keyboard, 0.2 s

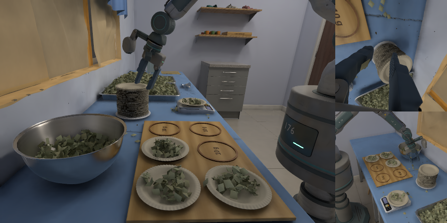R -118 149 801, -40 90 14, -85 -43 30, 44. Base. Camera 342, 1 33 94, 100 -3 0

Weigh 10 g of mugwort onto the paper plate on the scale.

> a22 r1 s43 q3 l1
